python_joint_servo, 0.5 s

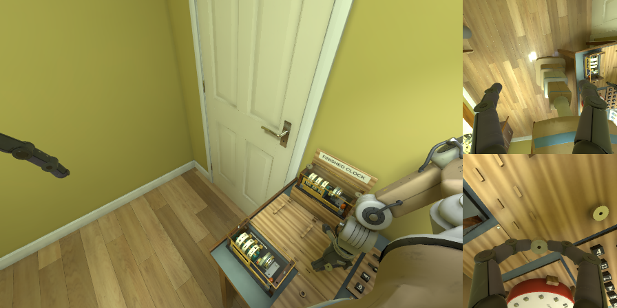R joints 53 77 -121 114 -25 -30 -139, 131 -438 40, 0 0 -100, -35 -94 0, 20, tips 0 -20 129, 0 17 130. L joints 148 3 -133 80 -68 63 -113, 400 160 530, 0 0 -100, 0 -100 0, 126, tips 0 75 146, 0 -74 147. Torso joints 667. Base. Head -30 40. Camera 88 -45 738, 66 -38 -65, -50 -87 0
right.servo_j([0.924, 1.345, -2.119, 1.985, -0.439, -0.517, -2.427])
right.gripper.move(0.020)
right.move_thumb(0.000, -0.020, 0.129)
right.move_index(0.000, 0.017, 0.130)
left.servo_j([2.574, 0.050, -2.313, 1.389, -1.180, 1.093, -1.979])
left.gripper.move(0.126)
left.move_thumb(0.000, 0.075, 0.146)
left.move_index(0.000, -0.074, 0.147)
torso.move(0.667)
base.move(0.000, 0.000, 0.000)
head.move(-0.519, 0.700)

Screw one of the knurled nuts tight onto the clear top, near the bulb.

right.servo_j([1.167, 0.995, -2.081, 2.257, -0.976, -0.689, -2.518])
right.gripper.move(0.005)
right.move_thumb(0.000, -0.013, 0.126)
right.move_index(0.000, 0.006, 0.125)
left.servo_j([2.575, 0.050, -2.311, 1.391, -1.182, 1.092, -1.978])
head.move(-0.518, 0.700)
